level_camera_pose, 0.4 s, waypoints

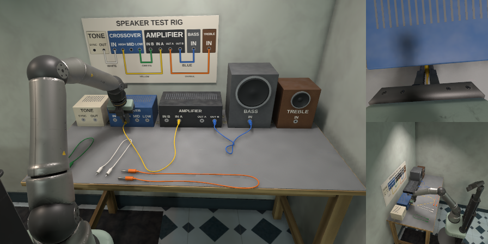R -292 582 1052, 2 94 34, 100 0 -7, 11. Base. Camera 1431, -1 49 87, 100 3 0
R427645513502594534600500493011 B500500500

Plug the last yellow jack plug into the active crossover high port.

R427645513502594534600500494023
